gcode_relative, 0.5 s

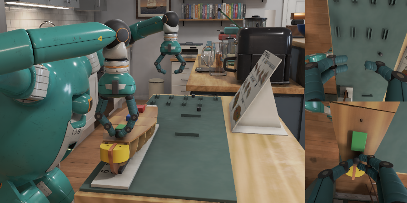R 382 -349 124, 0 0 -100, 98 18 0, 9, tips 0 -14 145, 12 14 146, -12 10 145. L 434 345 164, 0 -1 -100, 100 0 0, 35, tips 0 27 129, 12 -26 131, -12 -25 131. Base. Camera 597 -1119 384, -16 96 -23, 99 16 0

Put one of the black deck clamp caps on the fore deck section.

T1 G91 G1 X0.0 Y0.0 Z0.0 A0.0 B0.0 C0.0 S16.0
T1 M100 (thumb) 0.0 -8.5 2.3
T1 M100 (index) 0.0 10.3 2.7
T1 M100 (middle) 0.0 4.4 0.6
